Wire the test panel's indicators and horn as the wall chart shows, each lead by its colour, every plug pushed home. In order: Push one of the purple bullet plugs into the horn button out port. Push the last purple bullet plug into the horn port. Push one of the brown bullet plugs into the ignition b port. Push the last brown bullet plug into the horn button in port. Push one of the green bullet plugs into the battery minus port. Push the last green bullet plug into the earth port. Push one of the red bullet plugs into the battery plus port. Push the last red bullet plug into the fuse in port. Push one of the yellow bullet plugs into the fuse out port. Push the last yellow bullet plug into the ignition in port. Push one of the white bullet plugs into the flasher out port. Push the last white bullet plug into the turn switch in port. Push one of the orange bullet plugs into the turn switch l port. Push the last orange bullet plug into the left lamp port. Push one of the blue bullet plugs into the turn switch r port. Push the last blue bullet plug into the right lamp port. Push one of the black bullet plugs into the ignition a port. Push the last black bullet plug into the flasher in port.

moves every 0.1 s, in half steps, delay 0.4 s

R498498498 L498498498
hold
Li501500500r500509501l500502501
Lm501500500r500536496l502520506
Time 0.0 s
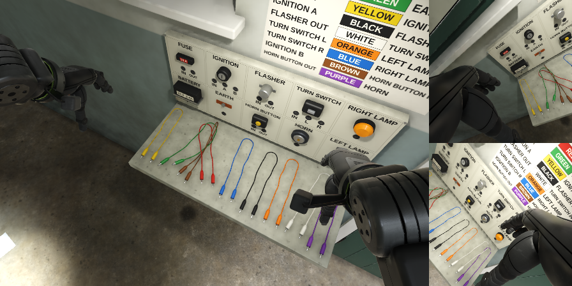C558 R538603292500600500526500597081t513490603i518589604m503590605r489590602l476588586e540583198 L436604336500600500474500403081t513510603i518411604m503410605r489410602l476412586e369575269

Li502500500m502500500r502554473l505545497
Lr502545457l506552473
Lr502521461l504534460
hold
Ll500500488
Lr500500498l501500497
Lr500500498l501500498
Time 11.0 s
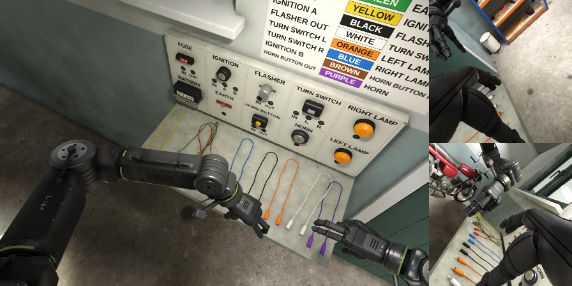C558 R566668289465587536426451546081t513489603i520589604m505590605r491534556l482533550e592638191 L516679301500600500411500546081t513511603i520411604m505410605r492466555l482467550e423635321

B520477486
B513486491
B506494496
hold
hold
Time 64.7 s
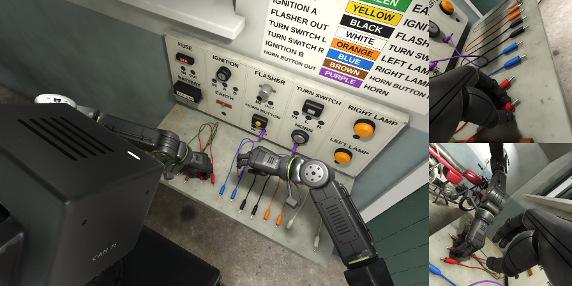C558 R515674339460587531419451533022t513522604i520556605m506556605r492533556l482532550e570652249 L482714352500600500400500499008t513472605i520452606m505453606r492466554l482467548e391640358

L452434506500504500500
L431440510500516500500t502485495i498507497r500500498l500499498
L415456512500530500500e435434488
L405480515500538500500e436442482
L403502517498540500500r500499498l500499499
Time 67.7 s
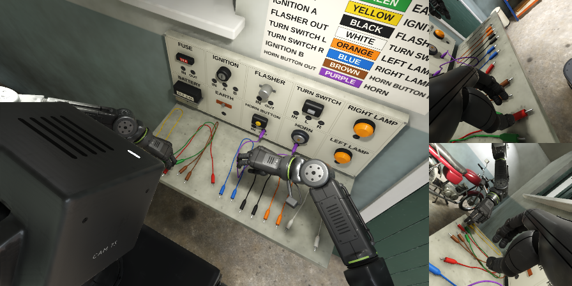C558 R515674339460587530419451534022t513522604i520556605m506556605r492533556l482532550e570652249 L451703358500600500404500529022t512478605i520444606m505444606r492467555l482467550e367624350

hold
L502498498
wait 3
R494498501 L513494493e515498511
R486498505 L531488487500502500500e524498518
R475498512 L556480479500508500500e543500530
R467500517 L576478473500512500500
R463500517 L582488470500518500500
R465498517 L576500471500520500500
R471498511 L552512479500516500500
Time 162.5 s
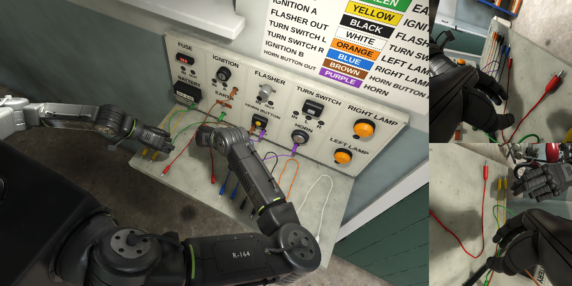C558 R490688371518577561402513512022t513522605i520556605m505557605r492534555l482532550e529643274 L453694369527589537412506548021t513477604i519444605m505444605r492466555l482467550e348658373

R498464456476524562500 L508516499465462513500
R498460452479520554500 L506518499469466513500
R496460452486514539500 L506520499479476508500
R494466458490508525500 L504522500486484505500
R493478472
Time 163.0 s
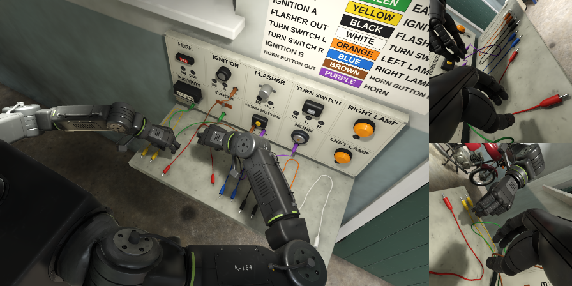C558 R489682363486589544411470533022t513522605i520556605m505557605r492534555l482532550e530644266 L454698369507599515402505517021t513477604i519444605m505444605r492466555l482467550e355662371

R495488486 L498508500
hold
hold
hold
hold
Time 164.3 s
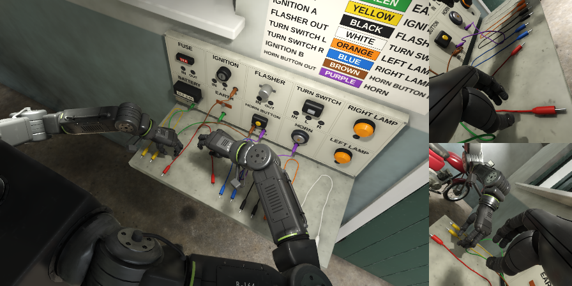C558 R488674354465587536426451546022t513522605i520556605m505557605r492534555l482532550e530641257 L455703369500600500400500499021t513477604i519444605m505444605r492466555l482467550e358665369

B500480500
B500466500
R507500493 B501455501
B501447501
L502500498 B501444500
B500446500
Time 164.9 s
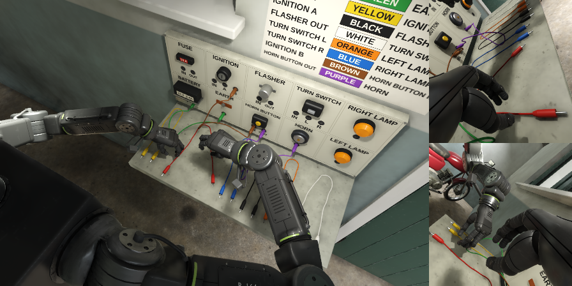C558 R490674353466587536425452546022t513522605i520556605m505557605r492534555l482532550e534641255 L457703367500600500400500499021t513477604i519444605m505444605r492466555l482467550e361665367

B500452500
B500462500
B501475500
hold
hold
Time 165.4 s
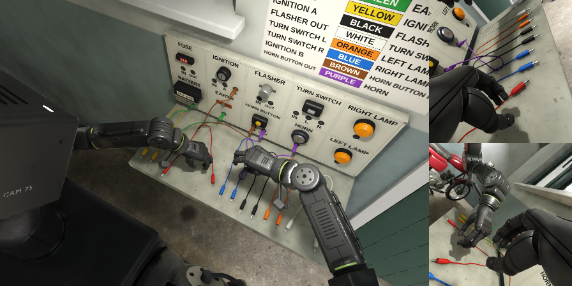C558 R512674341465586536426451546022t513522605i520556605m505557605r492534555l482532550e558641242 L480703355500600500400500499021t513477604i519444605m505444605r492466555l482467550e385665354

hold
hold
hold
hold
hold
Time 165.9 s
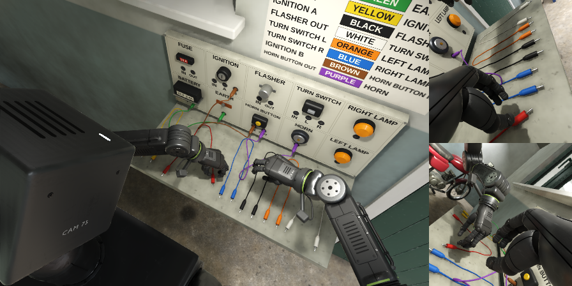C558 R525674334465586536426451545022t513522605i520556605m505557605r492534555l482532550e568641237 L492703349500600500400500499021t513477604i519444605m505444605r492466555l482467550e394665349

hold
hold
L496508498
L498518498
L496530498
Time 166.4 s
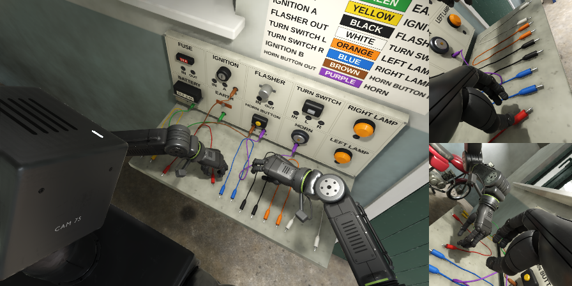C558 R525674334465586536426451546022t513522605i520556605m505557605r492534555l482532550e567641237 L492703349500600500400500499021t513477604i519444605m505444605r492466555l482467550e395665349

L496536498
L494540499
L496540498
L498534498
L498524498t500498500i501503500m500503500
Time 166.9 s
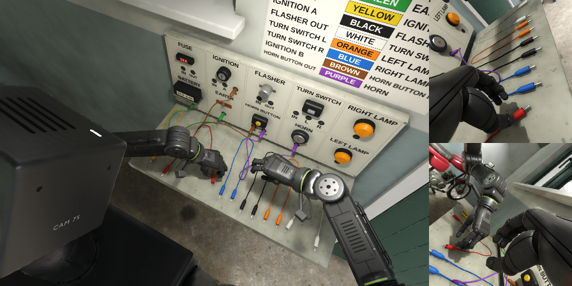C558 R524674334465587536426451546022t513522605i520556605m505557605r492534555l482532550e567641237 L492705349500600500400500499021t513477604i519444605m505444605r492466555l482467550e394666348

L498514500t500495500i501505500m500505500
L498508500i500505500m500505500
Lt500496500i500506500m500505500
Lt500496500i500506500m500505500
Lt500496500i500507499m500505500
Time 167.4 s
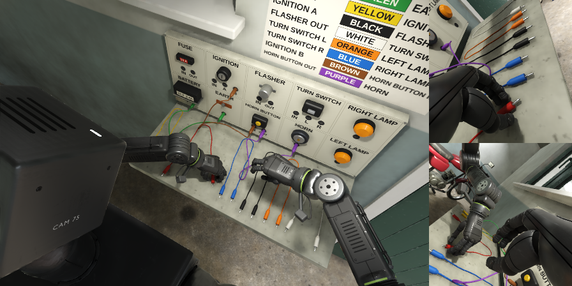C558 R524674334465587536426451546022t513522605i520556605m505557605r492534555l482532550e567641237 L491713349500600500400500499020t513477604i520444605m505444605r492466555l482467550e394668346

Lt500501500i500508499m500501500
L496504498t500496499i499504499m500502499
L496502498t501491497i498504498m500504498r500500499l501500498
L496496498t502485495i498505497m500506497r500500498
L496484498t502485495i498506497
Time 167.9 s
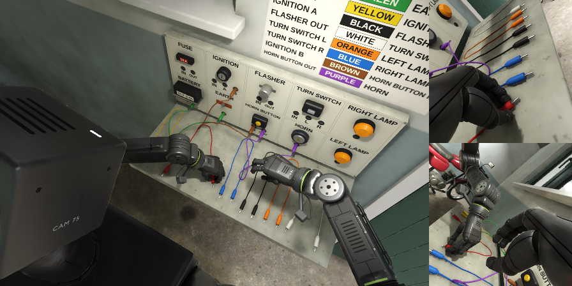C558 R524674334465587536426451546022t513522605i520556605m505557605r492534555l482532550e567641237 L492714349500600500400500499009t513472605i521450606m505451606r492466555l482467550e394668346

R494498499 L498464498502502498500i499507498m499506497r500500498l501500498
R488496499 L500448496508506497500r500500498
R480496498 L499446494519520492500r500500498l500500498
R474496500 L499452492533536487500
R470496501500496500500 L499462490543548482500r500500498l500500498
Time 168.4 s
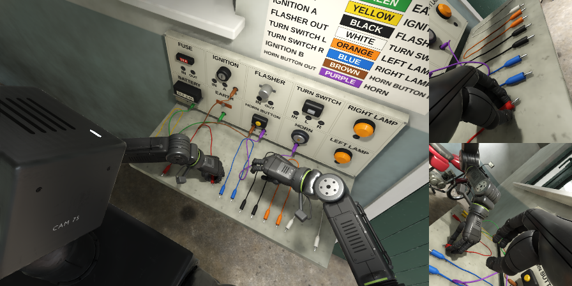C558 R524674334465587536426451546022t513522605i520556605m505557605r492534555l482532550e567641237 L491713349500600500400500499007t513471604i520452605m506452605r492466553l482467549e394668346

R468496503500494500500 L499470490549552482500
R468498505500492500500 L499476490549552482500
R470498507500492500500 L499478488549552482500r500500498l500499498
R470500507500490500500 L499478490548552480500
R470500507500490500500 L497480490548552480500
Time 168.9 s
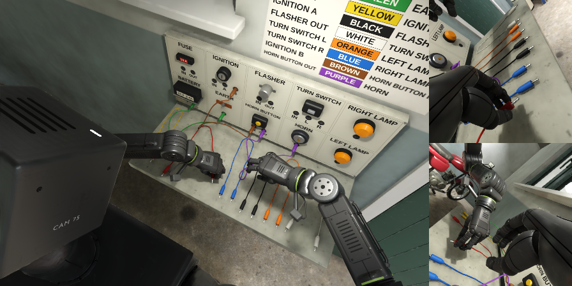C558 R521674334465587536425451545022t513522605i520556605m505557605r492534555l482532550e567641238 L492704348508599515402505516007t513471604i521452606m505452605r492466551l482467546e392665349

R470502507500490500500 L497482490548554480500
R473502509500490500500 L499482490548554480500r500499499l500499499
R473502509500490500500 L499484490549552482500
R473504511502492500500 L501484490549552482500
R471504511502494500500 L501484492549552482500
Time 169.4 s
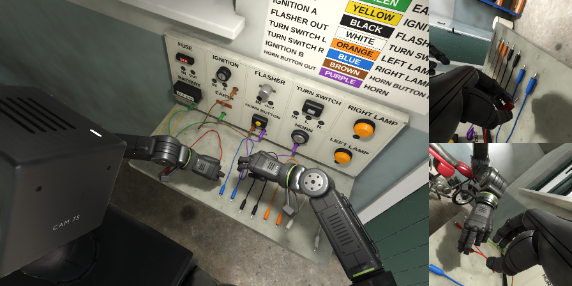C558 R515674336463587534423451540022t513522605i520556605m505557605r492534555l482532550e567644242 L493698347532585542416505554007t513471604i521452606m505452605r492466548l482466544e387660351

R471506511500494498500 L501484492547552482500r499499499
R473504511 L503484492545548482500
R477504510 L503484492539542484500
R483504508 L507482489529534487500
R488502503 L507484489519524492500
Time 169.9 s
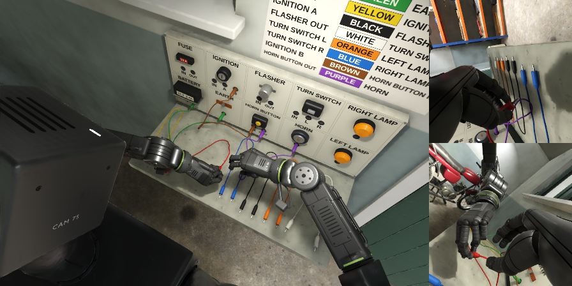C558 R509675338461586531420451535022t513522605i520556605m505557605r492534555l482532550e565646247 L494694346561561550443490581007t513471604i521452606m505452605r492465547l482465543e383653356

L505488491512512495500
R496500498
L500496496502502500500
hold
hold
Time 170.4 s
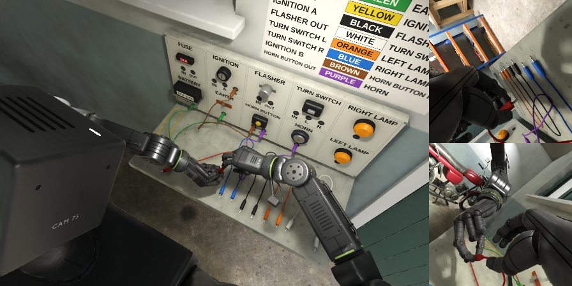C558 R505676340461587530419452534022t513522605i520556605m505557605r492534555l482532550e564648251 L496690344580541543466472590007t513471604i521452606m505452605r491464547l482465543e385644361

hold
R494506501
R488516505
R485526507e491512515
R481532510500500502500e489514517
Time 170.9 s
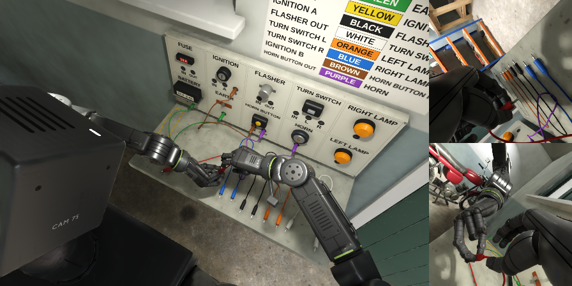C558 R504676340461587530419452534022t513522605i520556605m505557605r492534555l482532550e564648251 L496689343582540542468470590007t513471604i521452606m505452605r491464547l482465543e385643362

R481536512
R481536510
R485530507
R488522505t500504500i500497500m500497500
R492512503t500506500i500495500m500495500
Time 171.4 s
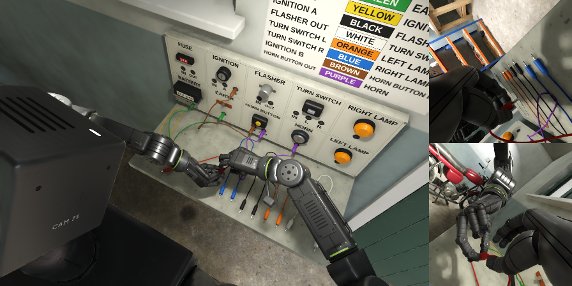C558 R502680342460587530419451534022t513522605i520556605m505557605r492534555l482532550e563650253 L496689343582540542468470590007t513471604i521452606m505452605r491464547l482465543e385643362

Rt500506500i500495500m500495500
R496502500t500507500i500495500m500495500
Rt500507499i500495500m500495500
Rt501508499i500495500m500495500
Rt501509499i500495500m500494500
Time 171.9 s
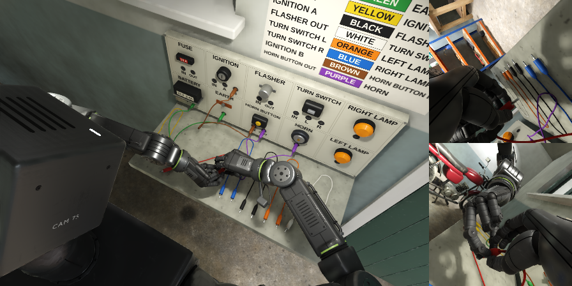C558 R499686343460586530420451534017t512524605i520554605m505554605r492534555l482532550e560653255 L496689343581540542468470590007t513471604i521452606m505452605r491464547l482465543e385643362

Ri500499500m500494500
Rt502507498i500497499m500498499
Rt502513496i499494498m500495497r500500499
Rt503518494i498491497m499493496r500500497l501500498
Rt503520494i498491497m499492496 Lt500493498i499504499m500502499
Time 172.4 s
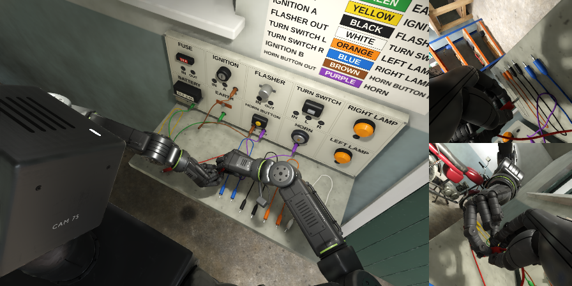C558 R499686344460587530420451534008t511528605i520548606m505548606r492534555l482532550e560653255 L496690343581540542468470590007t513472604i521452606m505453605r491464547l482465543e385643362

Lt501500500i500501500m500501500
Rr500500498l501500498 Lt500501500i500499500m500499500
Rr500500498 Lt500501500i500498500m500498500
Lt500501500i500497500m500497500
Rt504516495m500493497r500500498l500500498 Lt500502500i500497500m500497500
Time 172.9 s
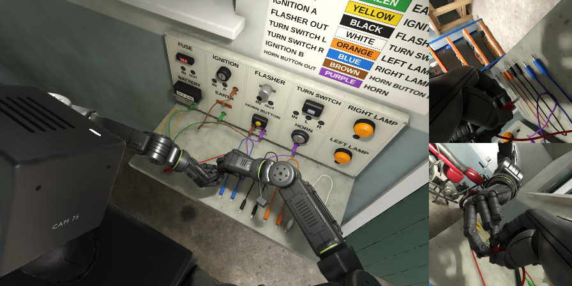C558 R499686344460587530420451534004t510530605i520546606m505545605r492534553l482533548e560653255 L496689343581540542468470590007t513472604i521452606m505452605r491464547l482465543e385643362

Rt503514496i498494498m500494498r500500498 Lt499506499i500493499m500493500r500500502l500500502
Rr500500498l500500498 Lm500495500r500501503l500501503
Ri498493498r500501498l500501499 Lt499502500i499496500r500502506l501502505
Rm500493496l500501499
Lm500499500r500500503l500500503
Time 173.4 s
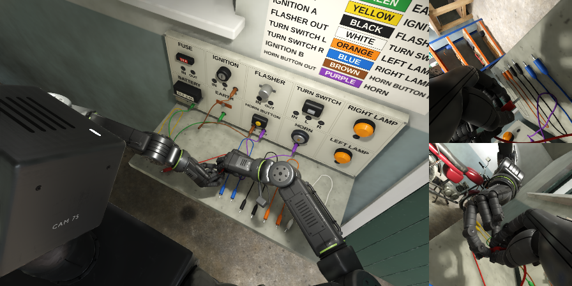C558 R499686344460587530420451534003t510531606i521546606m505546606r492534551l483533546e560653255 L496689343582540542468470590012t514475605i521449606m505450605r491464547l482465543e385643362

Lt500499500r500500502l500500501
L496496496l500500501
L489494493r500500502l500500501
L481490490
L472486484l501500501
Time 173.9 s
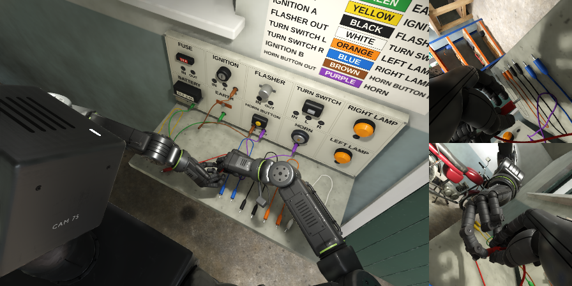C558 R499686344460586530420451534003t511530606i521546606m505546606r492534548l482533544e560653255 L496689343582540542468470590022t512479605i520443606m505445605r491466553l482467548e385643362

R500498498 L463488489
L452494502498498500500
R502498496 L433500518489492507500
R504496496 L413504532477482516500
R505496493 L403504537466472525500
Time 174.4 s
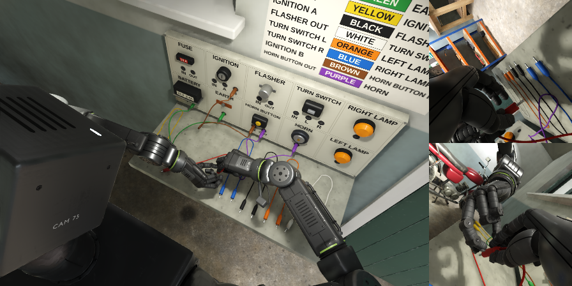C558 R499686344460586530420451534003t511530606i521546606m505546606r492534548l482534544e560653255 L494688342581540542468470590022t513478604i520443606m505444605r491466555l482467549e383643361

R505494493 L409504536459466532500
R507494493 L423506531455462536500
R508496495 L434506528451460537500
R508496495 L440510528451460539500
R506496495 L446510525451460539500
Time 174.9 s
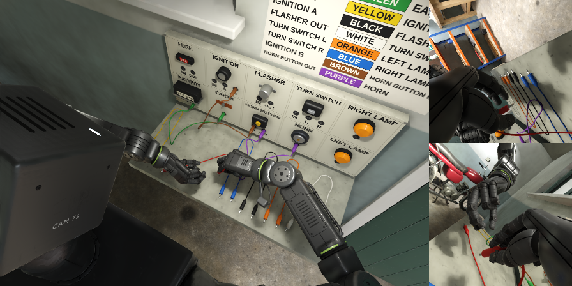C558 R500686343460586530420451534003t511530606i521546606m505546606r492534548l482534544e560653255 L479688346575550544462477590022t513478604i520443606m505444605r491466555l482467550e370635360

R506494495 L450512523451460539500
R505494493 L456514520451460537500
R505494493 L460516522451460537500
R505494493 L466518519451460537500
R508496495 L470522519453462536500
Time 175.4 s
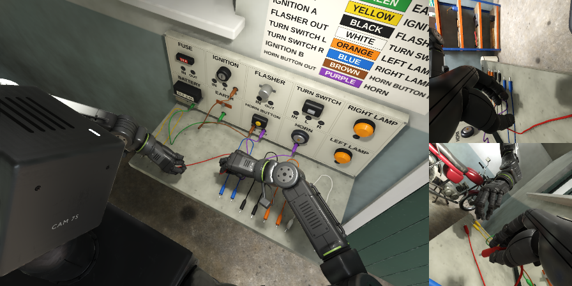C558 R501685343460587530420451534003t511530606i521546606m505546606r492534548l482534544e561653254 L464691352545580539442494581022t513478604i520443606m505444605r491466555l482467550e363626358

R506496495 L471528517457466534500
R506496495 L475534514466474525500
L481540508481484516500
R502498496 L486534503493492507500e511506505
L492522501e506502503
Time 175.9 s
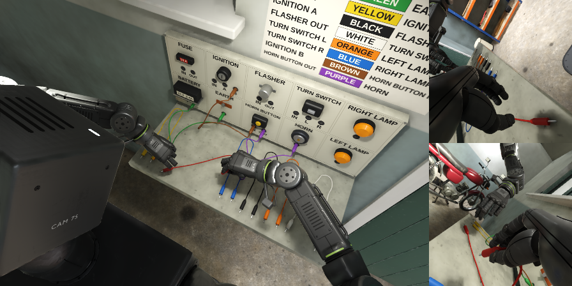C558 R503684342460586530420451534003t511530606i521546606m505546606r492534548l482534544e562652253 L454696356513598514421502561022t513478604i520443606m505444605r491466555l482467550e364625359

hold
hold
hold
L500498498
hold
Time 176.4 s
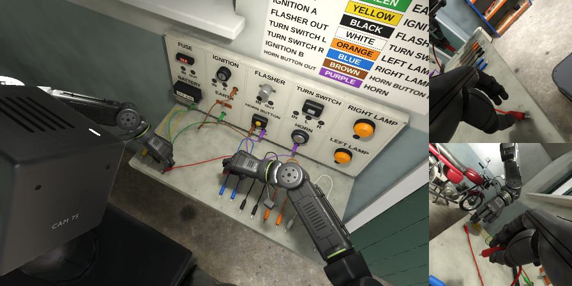C558 R503684341460587530420451534003t511530606i521546606m505546606r492534548l482534544e562652252 L450703358500600500414501551022t513478604i520443606m505444605r491466555l482467550e366627360

hold
hold
R502498498502500498500 L502498498
hold
Rm500494497r500501499l500501499
R500500496500500500500
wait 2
L500506498500510500500
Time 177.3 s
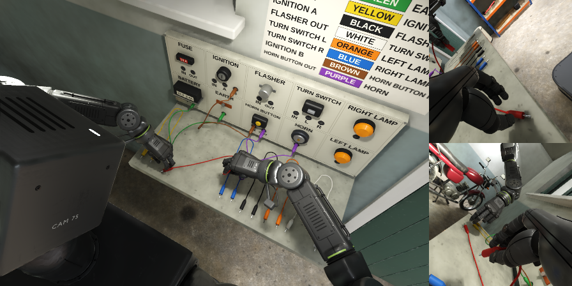C558 R504684341461587531419451534003t511530606i521546606m505546606r492534548l482534544e562651252 L450703358500600500414500551022t513478604i520443606m505444605r491466555l482467550e366627360

L502514498500522500500
L502518500500540500500
L502518500500552500500
L502516500500562500500
L502514500500566500500
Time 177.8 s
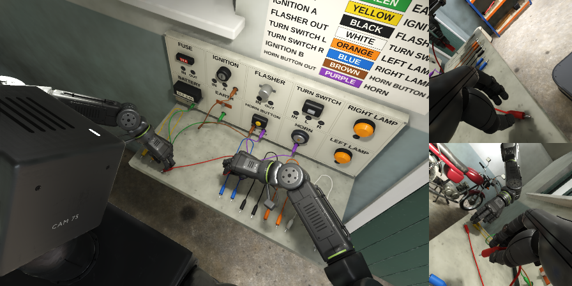C558 R504684341460587531419451534003t511530606i521546606m505546606r492535547l482535543e562651252 L450703358500600500415500552022t513478604i520443606m505444605r491466555l482467550e366627360

L502512500500566500500
L502514500500564500500e558510519
L502522498500548502500
L502530498502532502500
L500530498
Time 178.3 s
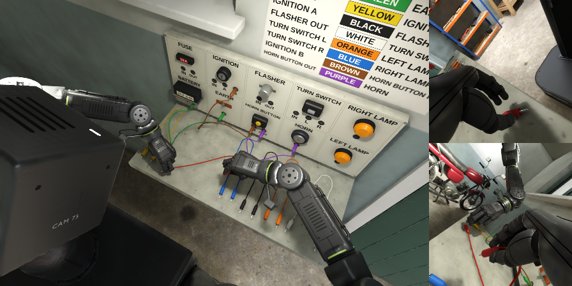C558 R504684341461587531419451534003t511530606i521546606m505546606r492535547l482535543e562651252 L451707358500600500439501579022t513478604i520443606m505444605r491466555l482467550e374631363

R498498498 L498524498t500497500i500505499m500502500
L498516498t500495500i500507499m500504500
L500510498500500500500
L500504498t500495500i500504500m500504500
Lt500495500i500504500m500504500
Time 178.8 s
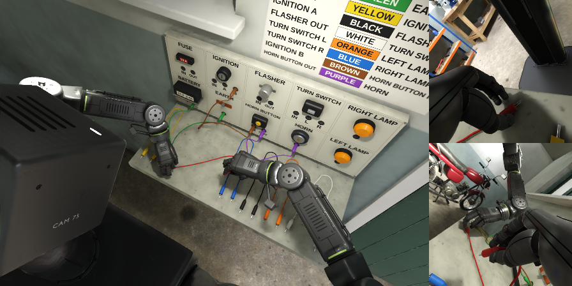C558 R504684341460587531419451534003t511530606i521546606m505546606r492535547l482535543e562651252 L451712358500600500468500595022t513478604i520443606m505444605r491466555l482467550e383634365

Li500504500m500504500
Lt500493499i500505500m500504500
Lt500497499i500499500m500504500
L500502498t500494498i500501499m500501499
L500496498t500489497i499503499m500502499r500500499l500500499
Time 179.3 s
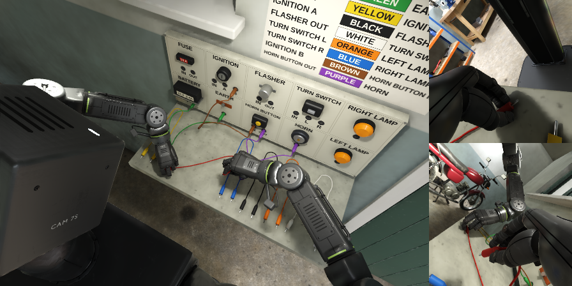C558 R504684341461587531419451534003t511530606i521546606m505546606r492535547l482535543e562651252 L451714358500600500468500595012t513474605i520451605m505449605r491466555l482467550e384635365

L500482498500498498500t501484495i499506498m500504498r500500497l500500498
L498456498500490498500i498507497m500505497
L498432498500478500500i498508497m500507497l501500498
L498416498500460500500r500500498l501499498
R498498498 L500410498500448498500r500500498e441454489
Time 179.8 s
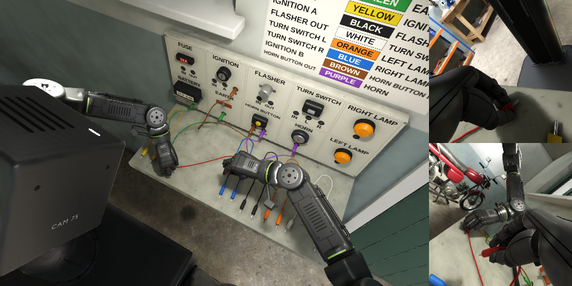C558 R504684341460587531419451534003t511530606i521546606m505546606r492535547l482535543e562651252 L451714359500600500468500595009t513473605i520452605m505451605r491466555l482467550e384635365

R496494502 L502424500503460492500m499506497r500500498l500500498e449460489
R491490509 L506440503511482483500
R485484515 L507456505523504470500r500500498l500500498
R480478522 L507462505536518457500
R476474524 L502466504545524448500
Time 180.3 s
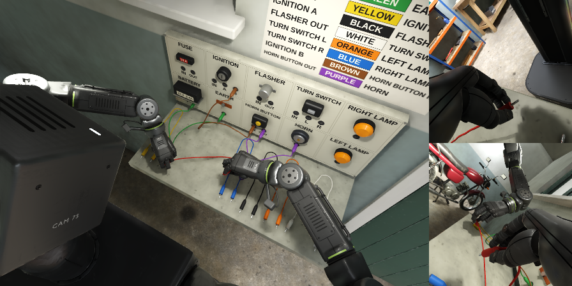C558 R504684341460587531419451534003t511530606i521546606m505546606r492535547l482535543e562651252 L451701359500600501451499587007t513471605i519452605m506451605r491466551l482466546e376628364

R474472526 L502468504549526445500r500499498l500499499
R474472526 L502470504549526443500
R474472526 L503470506549528443500
R476474526 L503472506549528443500
R476474526 L505472508549526445500
